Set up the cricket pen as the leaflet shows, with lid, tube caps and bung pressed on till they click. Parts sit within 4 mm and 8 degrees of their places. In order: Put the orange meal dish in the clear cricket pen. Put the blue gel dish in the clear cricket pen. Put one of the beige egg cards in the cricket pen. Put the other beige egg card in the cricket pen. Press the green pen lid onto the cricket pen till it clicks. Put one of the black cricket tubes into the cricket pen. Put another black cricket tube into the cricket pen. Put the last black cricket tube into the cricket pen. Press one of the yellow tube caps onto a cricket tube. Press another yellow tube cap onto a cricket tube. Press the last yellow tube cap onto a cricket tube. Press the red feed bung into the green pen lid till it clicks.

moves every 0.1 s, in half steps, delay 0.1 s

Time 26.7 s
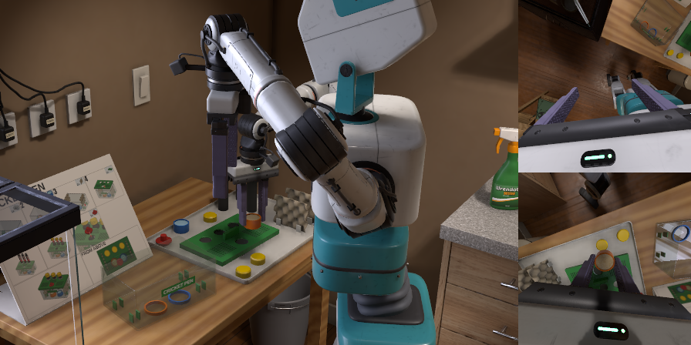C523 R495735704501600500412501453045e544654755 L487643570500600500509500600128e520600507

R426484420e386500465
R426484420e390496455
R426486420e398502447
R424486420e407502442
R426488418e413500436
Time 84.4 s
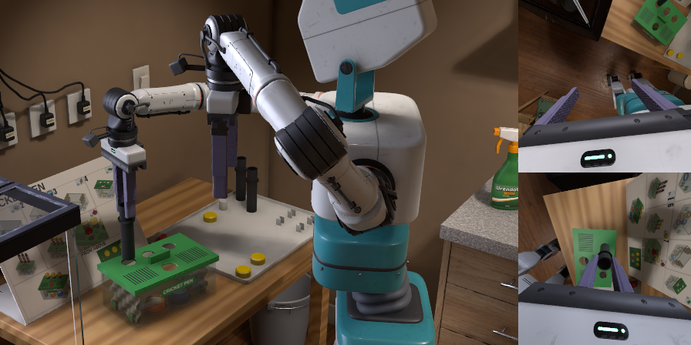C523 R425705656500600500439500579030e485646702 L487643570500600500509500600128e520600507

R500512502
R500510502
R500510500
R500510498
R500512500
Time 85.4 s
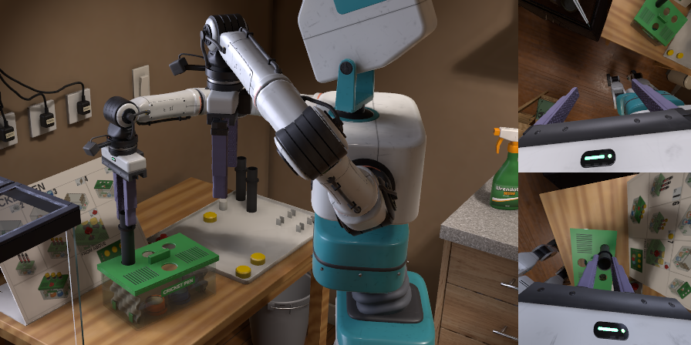C523 R425710657500600500439500579030e485648702 L487643570500600500509500600128e520600507

R500524500
R500542500
R500554500
R500562500
R500560500
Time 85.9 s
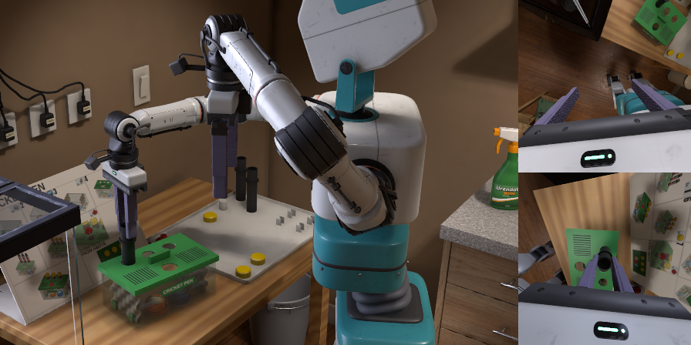C523 R426720656500600500439500579030e485652702 L487643570500600500509500600128e520600507

R500554500
R500546500
R500534500
R498520500
R500508500
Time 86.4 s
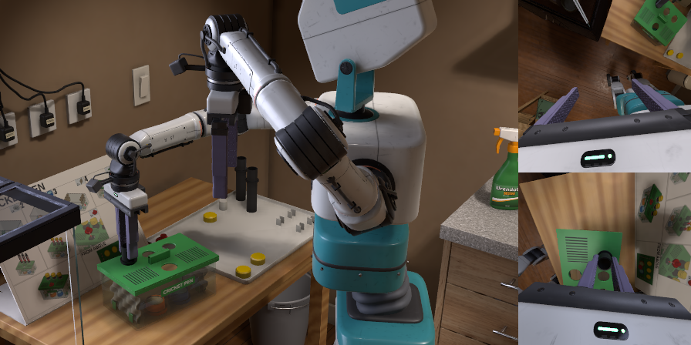C523 R425733656500600500439500579030e486659701 L487643570500600500509500600128e520600507

R500502500
hold
hold
hold
R500500500500500500511
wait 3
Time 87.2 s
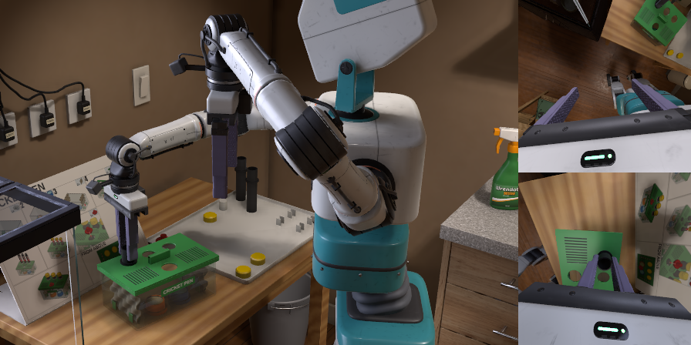C523 R425733656500600500439500579036e486659701 L487643570500600500509500600128e520600507

hold
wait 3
R500486500
R500470502
R504448506500502500500
R509436516500506500500
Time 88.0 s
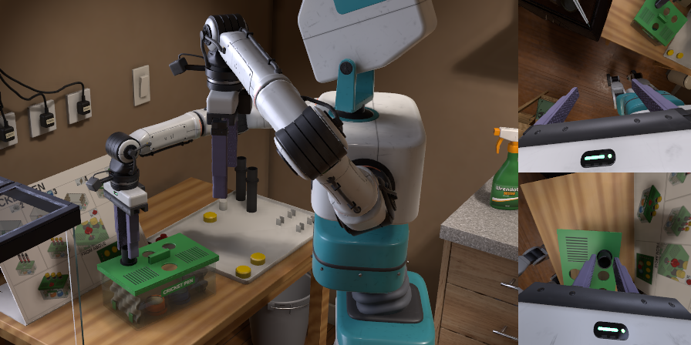C523 R426728657500600500439500579041e486656703 L487643570500600500509500600128e520600507

R524448543500512500500
R541472572500514500500
R550490586500516498500e546492590
R552498590500518498500e550490586
R554502591500520498500e560496585
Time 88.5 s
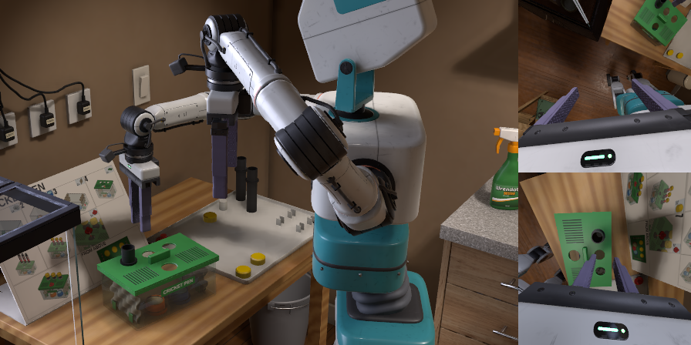C523 R433719671499600500447500585041e492653718 L487643570500600500509500600128e520599506

R554502593500520498500
R552500592500520498500
R552504592500520498500
R550500592500520498500
R552500592500522498500
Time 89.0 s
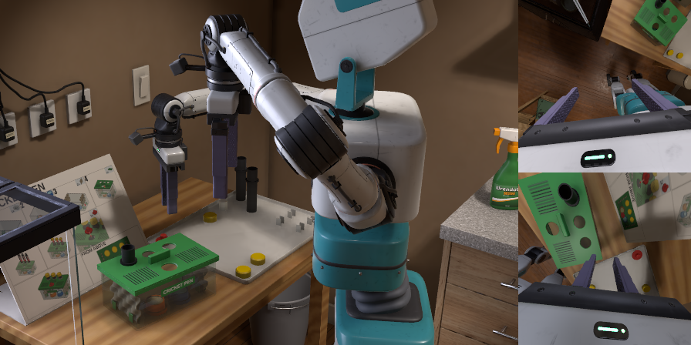C523 R449719698499600500466500594041e514652742 L487643570500600500509500600128e520599506

R554500591500522498500
R554500591500522500517
R552502592500522500500
R552502592500522498500
R552500590500522498500
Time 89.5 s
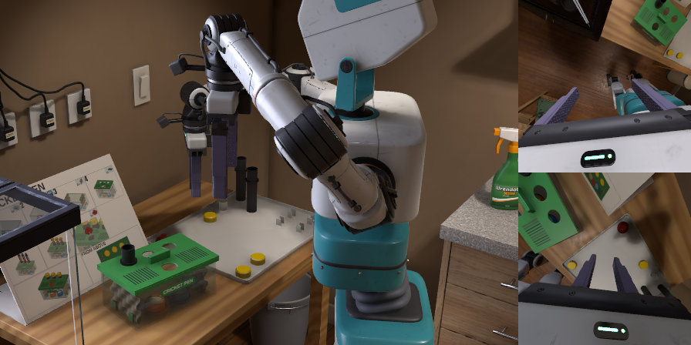C523 R463719724499600499487500599041e536651753 L487643570500600500509500600128e520599506

R552500590500522498500
R552500592502522498500
R552500592502522500500
R552502592500520500500
R552502592500520500500
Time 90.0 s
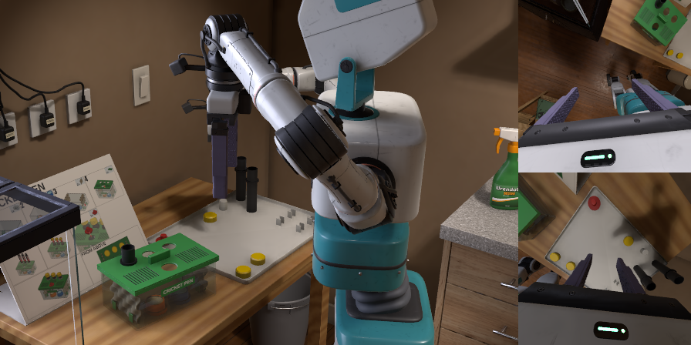C523 R476719746500600500506500600058e551650756 L487643570500600500509500600128e520599506

R552500592502518498500
R552500590502518498500
R552500590500518500500e538500498
R548502586500516500500e532502497
R541504572502512500500e520502501
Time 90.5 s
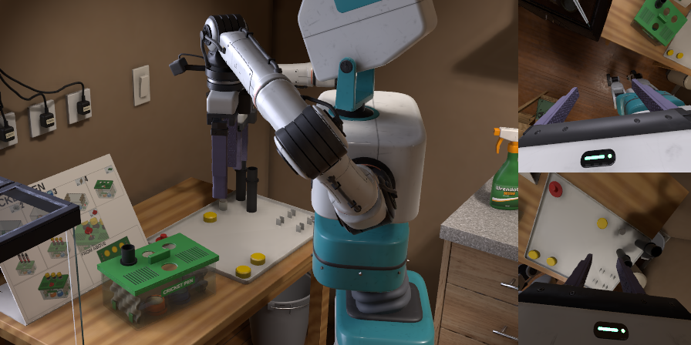C523 R492720774500600499525501597058e566649756 L487644570500600500509500600128e520600507

R531508556502508500500e512498501
R518512535e506500502
R511516519
R506514508
R502508504
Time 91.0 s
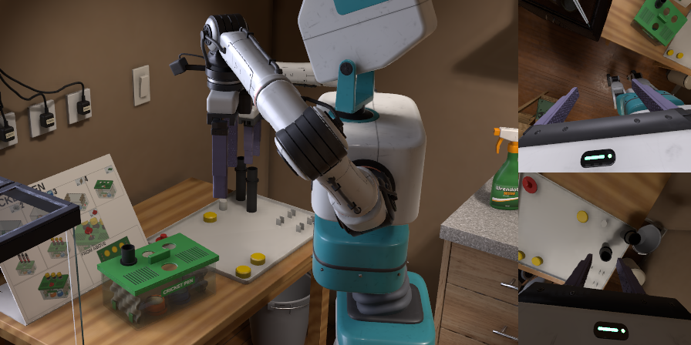C523 R498722784500600500529500596058e568649756 L487643570500600500509500600128e520600507

R500504500
hold
hold
hold
hold
R500514500
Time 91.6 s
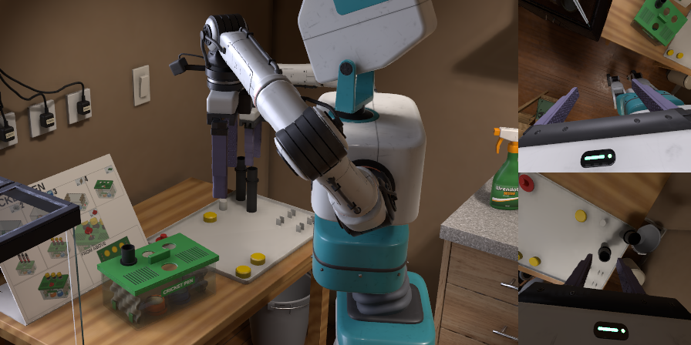C523 R498723785500600500529500596058e568649756 L487643570500600500509500600128e520600507

R498530500
R498540500
R500542500
R500538500
R500530500
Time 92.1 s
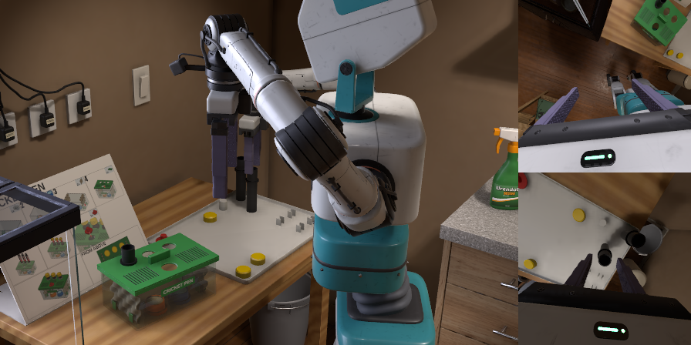C523 R498732785500600500529500596058e566649756 L487643570500600500509500600128e520600507

R500516500
R500506500
hold
R500500500500500500466
hold
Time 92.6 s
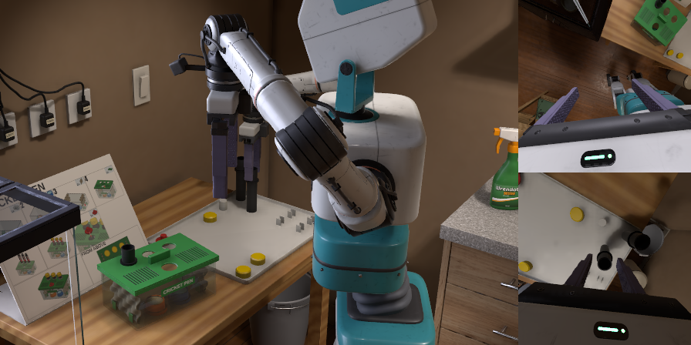C523 R498735785500600500529500596058e565650756 L487643570500600500509500600128e520600507

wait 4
R500500500500500500491
hold
hold
R500486500
R500468500
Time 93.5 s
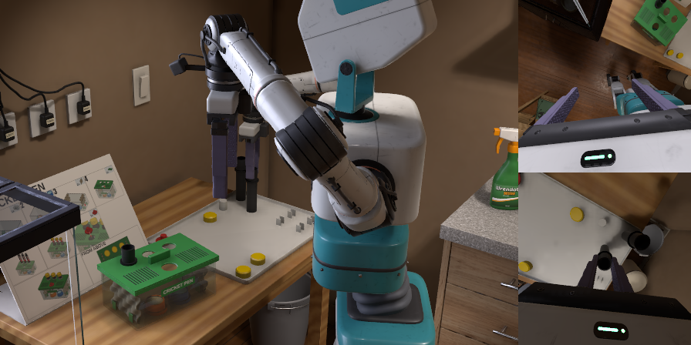C523 R498735785500600500529500596030e566649756 L487643570500600500509500600128e520600507

R498440496
R493420488
R478428459
R465450430
R456470414
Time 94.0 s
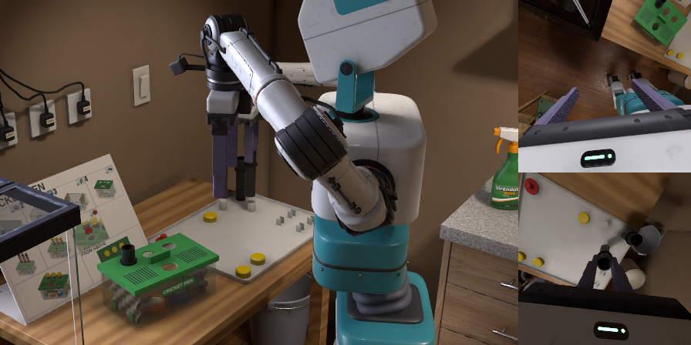C523 R496720781499600500529500596030e567648756 L487643570500600500509500600128e520600507

R452480408
R450484406
R450484406
R450482406e446498499 Le500498500
R450482406
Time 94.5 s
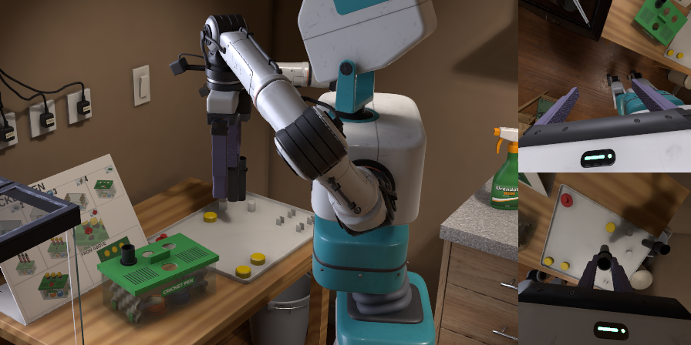C523 R483714756500600501529500596030e558650757 L487643570500600500509500600128e520600507

R450480406
R452486406
R450484406
R450484406
R450482406
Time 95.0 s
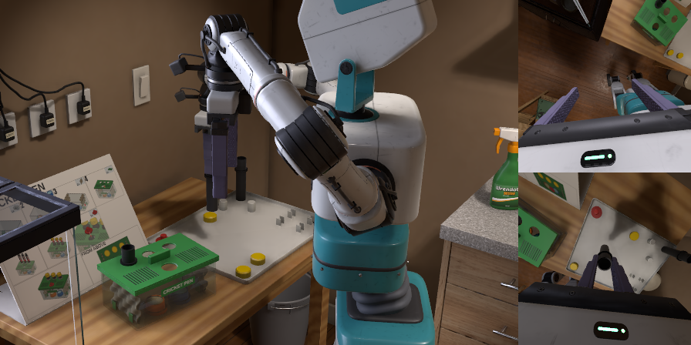C523 R470709730500600500529500596030e540649754 L487643570500600500509500600128e520600507

R452482406
R450482408
R450482408e422488456
R450482406e426482453
R452484406e424488444
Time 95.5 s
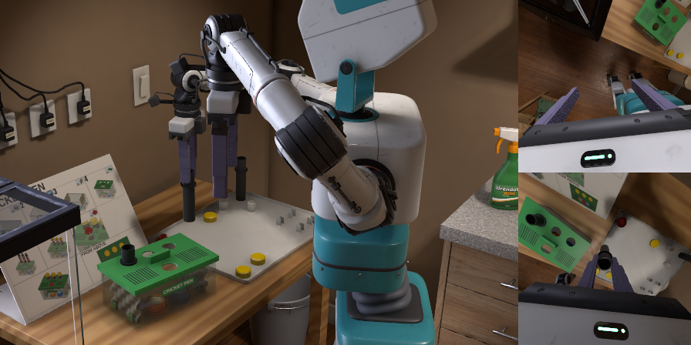C523 R455703702500600500529500596030e514647742 L487643570500600500509500600128e520599507

R452482406e431492441
R452484406e431490433
R450484408e437488429
R452488412
R463504428
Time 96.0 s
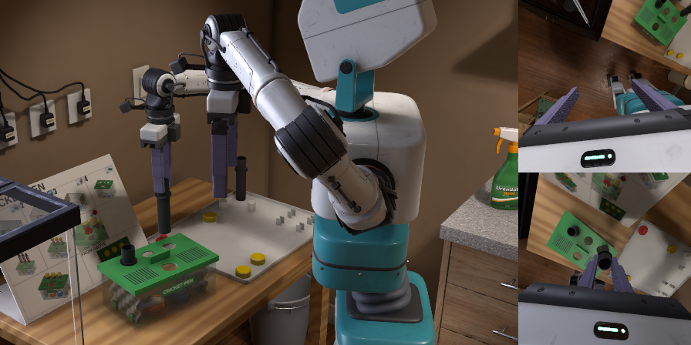C523 R441699676500600500529500596030e496644723 L487643570500600500509500600128e520600507

R474518451
R485526473
R494522490
R498516498
R500510500
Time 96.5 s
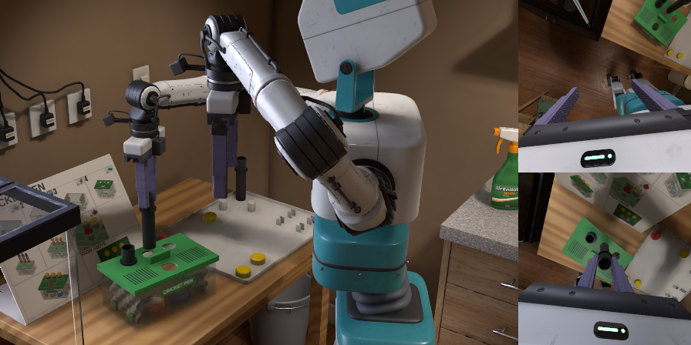C523 R437703667500600500529500596030e492646717 L487643570500600500509500600128e520600507

R500504500
hold
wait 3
R500502500
R500506500
R500512500
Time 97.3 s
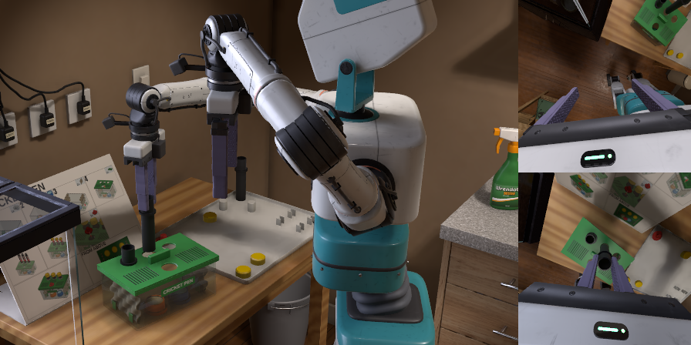C523 R436705667500600500529500596030e492646717 L487643570500600500509500600128e520600507

R500512500
R500512500
R500510500
R500510500
R500512500
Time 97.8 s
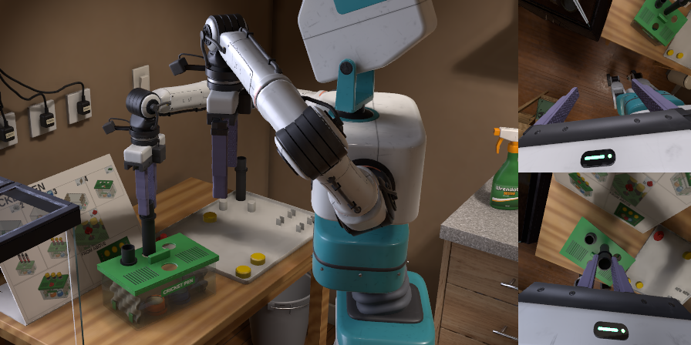C523 R436708667500600500529500596030e492648717 L487643570500600500509500600128e520600507

R500510500
hold
hold
hold
R500512500
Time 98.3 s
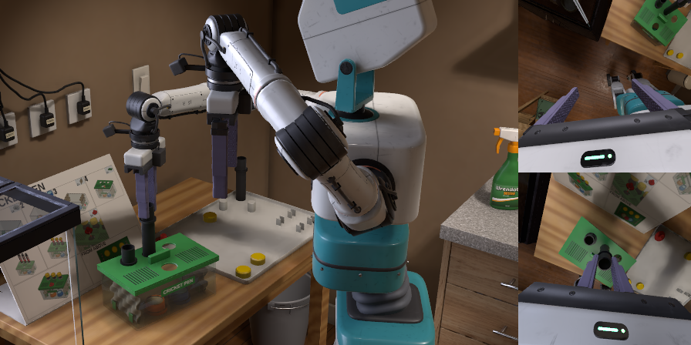C523 R436710667500600500529500596030e492649717 L487643570500600500509500600128e520600507

R500524500
R500542500
R500554500
R500562500
R500560500
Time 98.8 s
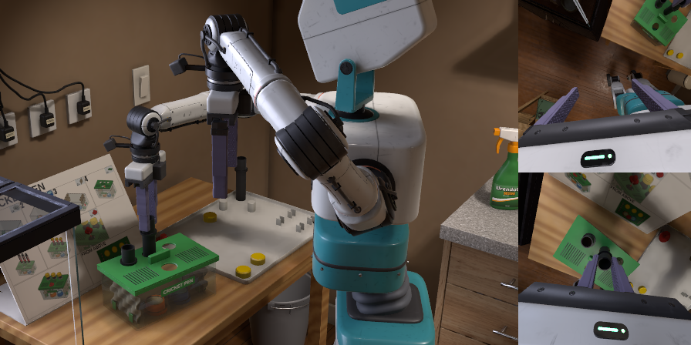C523 R436720667500600500529500596030e492653717 L487643570500600500509500600128e520600507

R500554500
R500546500
R500532500
R500520500
R500508500
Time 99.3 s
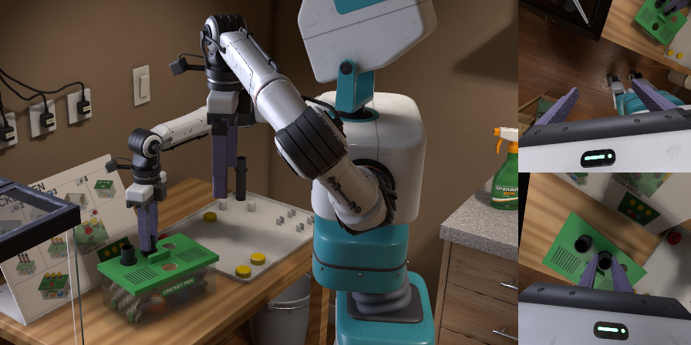C523 R436732667500600500529500596030e492659717 L487643570500600500509500600128e520600507

R500504500
hold
hold
R500500500500500500511
hold
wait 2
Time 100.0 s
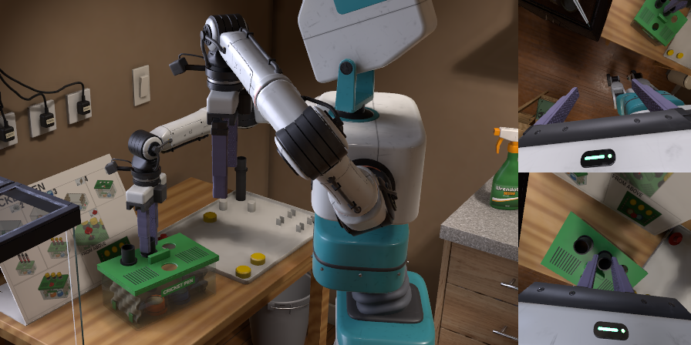C523 R436733667500600500529500596040e492659717 L487643570500600500509500600128e520600507

hold
hold
R500486500
R502468502
R504446510
R507432520
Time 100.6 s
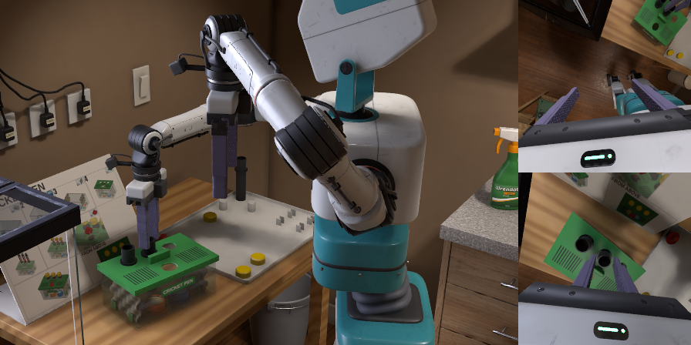C523 R437726668499600500529500596041e493657718 L487643570500600500509500600128e520600507

R520448549
R530474579
R536492596
R537498600
R540502598
